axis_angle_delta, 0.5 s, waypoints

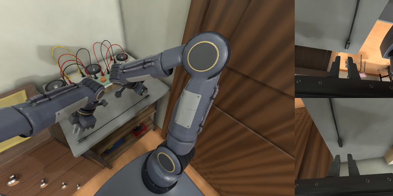R 397 -317 69, 5 -59 -81, 100 1 5, 17. L 376 61 64, -2 59 -80, -99 -10 -5, 17. Base. Camera 32 -48 547, 50 -39 -77, -62 -79 0

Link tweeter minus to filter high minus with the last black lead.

right position: -0.6 -0.6 -5.2; rotation: -0.70 0.56 0.45 5.3
left position: -0.4 0.1 -4.8; rotation: 0.55 0.60 -0.58 5.4
base: 0.0 0.0 0.0
